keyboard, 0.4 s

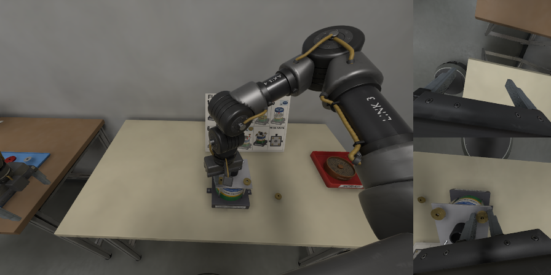R 51 505 309, 0 100 0, -97 0 -26, 25. L -563 508 244, 0 100 0, 5 0 100, 110. Base. Camera 1520, 0 69 72, 100 0 0

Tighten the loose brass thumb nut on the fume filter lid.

R> e51 x12
